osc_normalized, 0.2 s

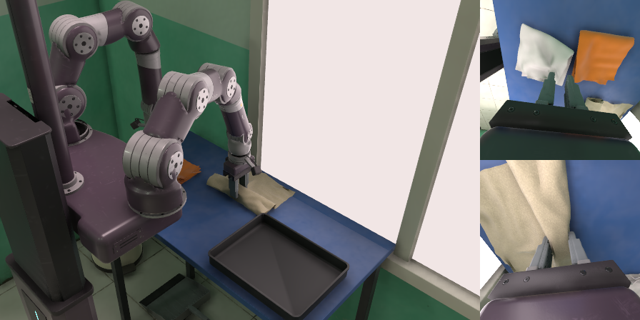R 481 -44 28, 0 0 -100, -100 -1 0, 34. L 337 168 87, 1 0 -100, 100 1 1, 22. Base. Camera -444 -913 1041, 60 56 -58, 69 -72 1

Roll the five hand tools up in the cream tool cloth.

[-0.075, 0.000, 0.132, 0.000, 0.000, 0.000, 0.34, 0.000, 0.000, 0.000, 0.000, 0.000, 0.000, 0.53, 0.000, 0.000, 0.000]
